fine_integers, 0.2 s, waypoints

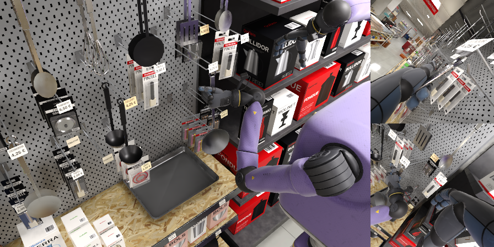R 347 49 1709, 0 0 -100, 100 0 0, 83, tips 17 -11 104, 26 92 107, 7 92 107. L 547 261 1560, 97 25 0, 25 -97 0, 0, tips 58 -82 68, 26 -20 52, 7 -20 52. Camera -182 889 2250, 59 -46 -66, -61 -79 0
34720,4873,170950,-22210,-22209,27,8260,1666,-1082,10422,2632,9174,10657,718,9174,10657,54698,26076,155959,-20879,-2715,-20822,0,5848,-8166,6751,2632,-1996,5221,718,-1996,5219

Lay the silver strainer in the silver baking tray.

34711,4862,170931,-22214,-22207,10,8260,1666,-1081,10422,2632,9174,10657,718,9174,10657,52886,26025,154912,-20888,-2724,-20804,0,5884,-8139,6765,2632,-2397,4930,718,-2297,4528
